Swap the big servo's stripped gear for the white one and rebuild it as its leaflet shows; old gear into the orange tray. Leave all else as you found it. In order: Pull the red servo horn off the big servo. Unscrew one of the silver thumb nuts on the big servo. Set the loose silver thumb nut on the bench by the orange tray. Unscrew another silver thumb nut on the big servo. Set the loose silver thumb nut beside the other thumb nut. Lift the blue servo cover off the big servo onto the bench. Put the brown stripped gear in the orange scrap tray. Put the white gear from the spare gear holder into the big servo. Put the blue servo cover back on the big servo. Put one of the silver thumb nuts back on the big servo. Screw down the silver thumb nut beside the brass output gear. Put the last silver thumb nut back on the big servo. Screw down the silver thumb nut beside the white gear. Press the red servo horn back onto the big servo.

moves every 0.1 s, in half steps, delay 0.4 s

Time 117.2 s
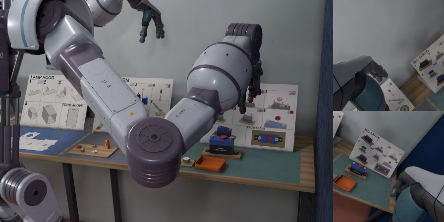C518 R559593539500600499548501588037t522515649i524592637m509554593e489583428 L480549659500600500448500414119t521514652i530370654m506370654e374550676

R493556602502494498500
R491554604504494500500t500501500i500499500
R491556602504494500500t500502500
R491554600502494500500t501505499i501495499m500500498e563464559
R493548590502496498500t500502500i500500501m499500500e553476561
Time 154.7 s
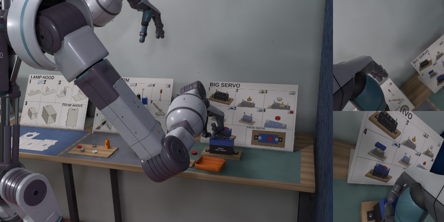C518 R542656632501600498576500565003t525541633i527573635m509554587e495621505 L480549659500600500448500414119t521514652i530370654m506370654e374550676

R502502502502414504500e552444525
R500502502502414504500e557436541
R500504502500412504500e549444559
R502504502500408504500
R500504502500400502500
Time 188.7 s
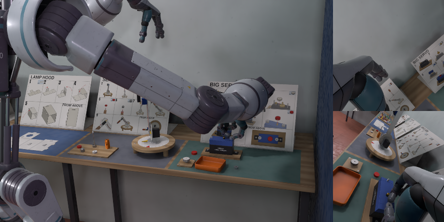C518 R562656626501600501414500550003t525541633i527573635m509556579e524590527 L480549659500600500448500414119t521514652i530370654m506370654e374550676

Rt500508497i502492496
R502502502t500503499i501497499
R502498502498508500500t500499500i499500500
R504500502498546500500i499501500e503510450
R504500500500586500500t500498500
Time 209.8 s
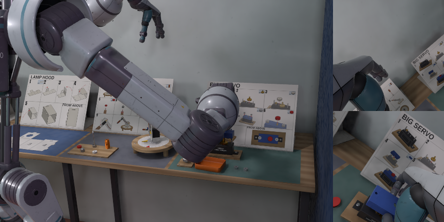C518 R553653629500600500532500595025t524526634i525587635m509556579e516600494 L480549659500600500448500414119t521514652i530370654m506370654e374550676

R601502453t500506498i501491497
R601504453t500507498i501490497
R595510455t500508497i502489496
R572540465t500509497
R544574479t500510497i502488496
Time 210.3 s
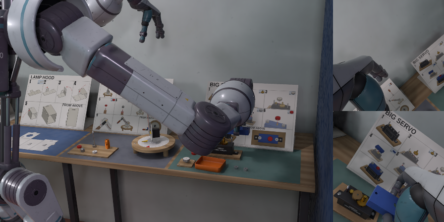C518 R571649620500600500532500595025t524526634i525587635m509556579e520594490 L480549659500600500448500414119t521514652i530370654m506370654e374550676

R516598492
R504596498
R498582500t501510497
R496564500
R498540500
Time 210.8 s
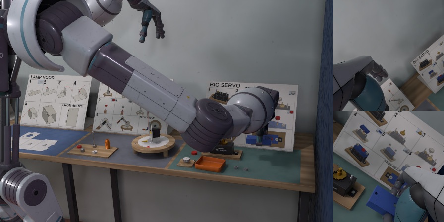C518 R590659611499600500532500595025t524526634i525586635m509556579e522592492 L480549659500600500448500414119t521514652i530370654m506370654e374550676

R498526500
R500512500t500507498i501491497
Rt500504499i501494498
Rt500505498i501493498
Rt500506498i501491497
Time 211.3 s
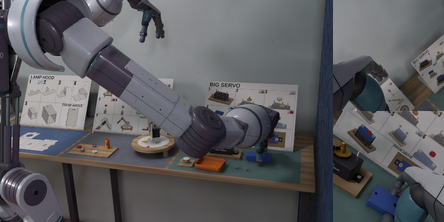C518 R590676611500600500532500595025t524526634i525586635m509556579e518599497 L480549659500600500448500414119t521514652i530370654m506370654e374550676

Rt500505498i501493498
Rt500502500i500498500
Rt500499500i500500501
Ri500501500
Rt500499500
Rt500499500i500501500
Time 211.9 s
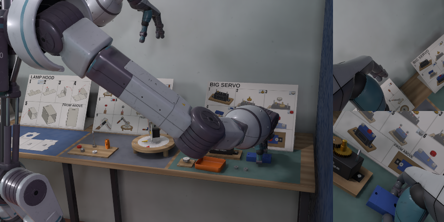C518 R590676611500600501532499595025t524526635i525586634m509556579e517599497 L480549659500600500448500414119t521514652i530370654m506370654e374550676

Rt500496501i500503500
Rt499495504i499506503m500499504
Rm500498508
Rt499496503m500498509
R500504498m500500508
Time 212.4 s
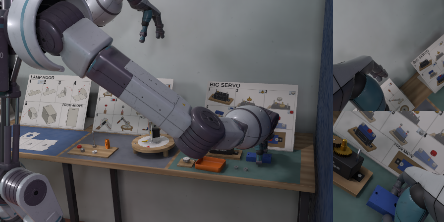C518 R590677611500600500532500595028t524524635i525589635m509556579e517599497 L480549659500600500448500414119t521514652i530370654m506370654e374550676

R500496498t499496502m500501506
R500484498
R500472498m500500502
R500466500t502502498
R500478500t502503497
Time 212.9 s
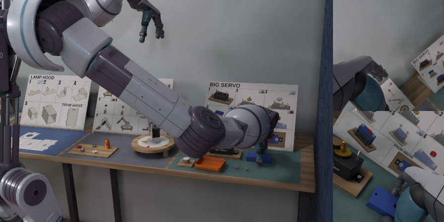C518 R590676611500600500532500595032t523522637i524594637m509554590e517599498 L480549659500600500448500414119t521514652i530370654m506370654e374550676

hold
hold
hold
R500482500t500502498i500498498
R500460500t500505497i501495498
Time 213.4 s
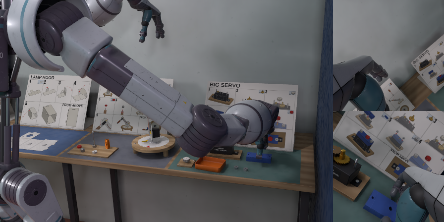C518 R589670611500600500532500595033t524521637i524594637m509554592e519597495 L480549659500600500448500414119t521514652i530370654m506370654e374550676

R502434500i501495498
R496424502t500503499i500496499
R470430514t500502500i500497500
R440446527t500502500
R416470539i500499500
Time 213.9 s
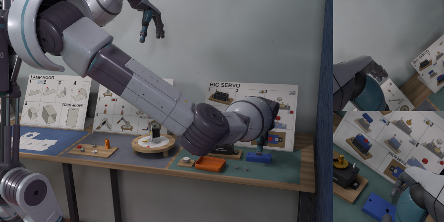C518 R590665611500600500532500595027t524525634i525591636m509554592e519596494 L480549659500600500448500414119t521514652i530370654m506370654e374550676

R407486543t501504499i501496499m500500498
R403498545t500501500i500499500m500500501
R405500545t500503499i500497499m500500499
R412498541t500499500i500502500m500500501
R422500535t500499500
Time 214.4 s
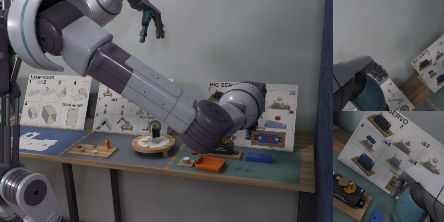C518 R577651617501600500532500595022t524529633i525587635m509554592e521592490 L480549659500600500448500414119t521514652i530370654m506370654e374550676

R440500529
R456500521
R476500510
hold
hold
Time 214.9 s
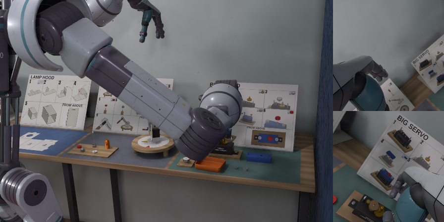C518 R554651628500600500532500595020t524530633i525587635m509554592e517599492 L480549659500600500448500414119t521514652i530370654m506370654e374550676

hold
hold
hold
hold
hold
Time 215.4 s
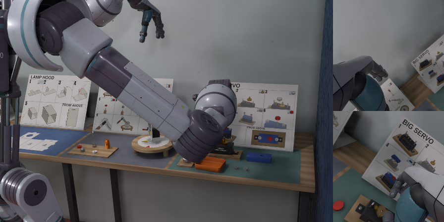C518 R550651630500600500532500595021t524530633i526587635m509554593e516600494 L480549659500600500448500414119t521514652i530370654m506370654e374550676

R500518500
R500536500
R498544500
R500536500
R500528500
R498520500
R500510500
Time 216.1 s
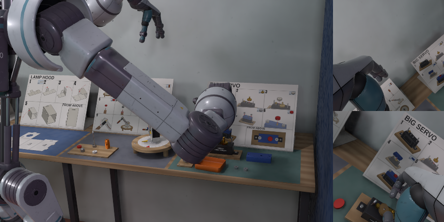C518 R550656630500600500532500595021t524530633i526587635m509554593e515602494 L480549659500600500448500414119t521514652i530370654m506370654e374550676

hold
hold
R500500500
Rt500501500i500499500
Rt500504500i500496500
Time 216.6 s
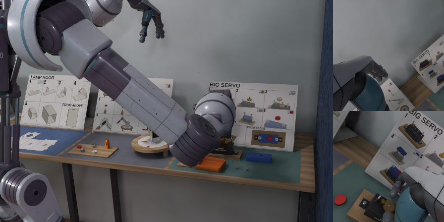C518 R550661630500600500532500595021t524530633i526587635m509554593e513604495 L480549659500600500448500414119t521514652i530370654m506370654e374550676

hold
Rt500504500i500496500
Ri500496500
Ri500496500
Rt500497500i500496500
Ri500496500
Rt500499500i500500501
Rt500504499i500499499m500500499
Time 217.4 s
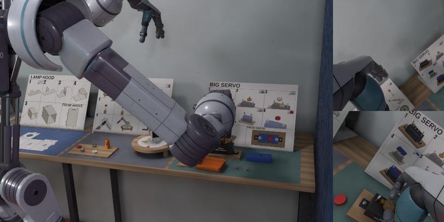C518 R550661630500600500532500595013t524534633i526582635m509554593e513604495 L480549659500600500448500414119t521514652i530370654m506370654e374550676

Rt501506499i501497498m500499496
Rt501505499i501496498
R500498500t501505499i501495499m500500496
R500492500t500505499m500500496
R500486500t500504499m500500496
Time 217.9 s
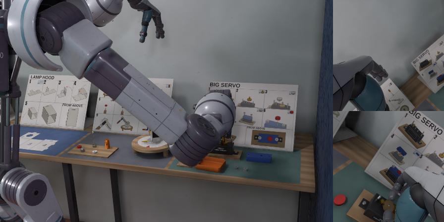C518 R550661630500600500532500595013t524533633i526578635m509554592e513604495 L480549659500600500448500414119t521514652i530370654m506370654e374550676

R500482500t500505498m500500496
R500478500t500506498i501495498m500500496
R500468500i501494498m500500496
R498458496
R490450476m500501498
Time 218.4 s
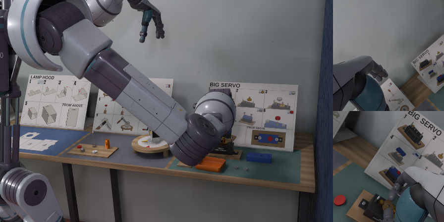C518 R550660630500600500532500595009t525536633i527577635m509554586e514603494 L480549659500600500448500414119t521514652i530370654m506370654e374550676

R481452448
R471468420m500502498
R465488400
R461504392
R463514396
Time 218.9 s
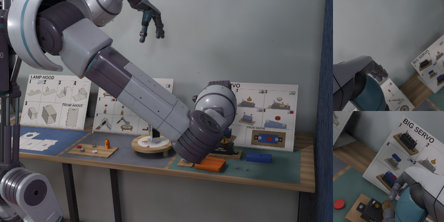C518 R549651628500600500532500595009t524536633i527577636m509554580e516600492 L480549659500600500448500414119t521514652i530370654m506370654e374550676

R471544426
R484570460
R494574486
R502556498
R500532500
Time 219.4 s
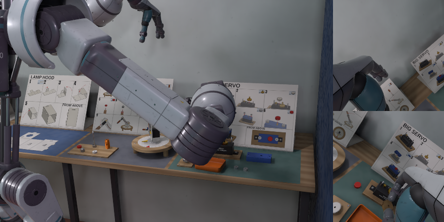C518 R540647604501600501532499595010t524536633i527577636m509556578e515589466 L480549659500600500448500414119t521514652i530370654m506370654e374550676

hold
hold
hold
R500520500
R500540500
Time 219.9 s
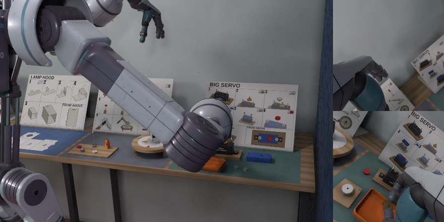C518 R538662599500600500531500595010t524536633i527577636m509556578e511592463 L480549659500600500448500414119t521514652i530370654m506370654e374550676

R500548500
R500540500
R498530500
R500520500
R500510500
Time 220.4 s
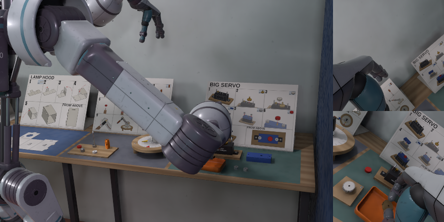C518 R538666599500600500531500595010t524536633i527577636m509556578e510594463 L480549659500600500448500414119t521514652i530370654m506370654e374550676

hold
hold
Rt500503499i500497499
Rt500499500i501500500
Ri500501500
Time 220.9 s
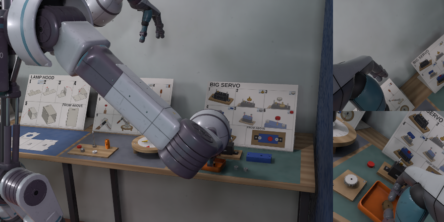C518 R538672599500600500531500595010t524536633i527577636m509556578e508597464 L480549659500600500448500414119t521514652i530370654m506370654e374550676

Rt500499500
Rt500498500i499502500
Ri499503500
Rt500494500i499506500
Rt500494501i499507501
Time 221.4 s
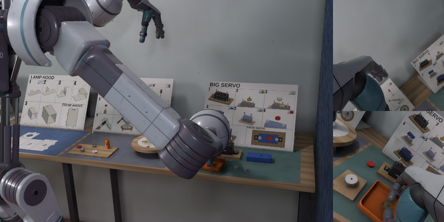C518 R538672599500600501531499595010t524536633i527577635m509556578e508597464 L480549659500600500448500414119t521514652i530370654m506370654e374550676

Rt500494501i500506501
Rt500495501
R500496500t500498501i500502500m500498515
R500484500i499500500
R494466502t500502500i500497499m500500509
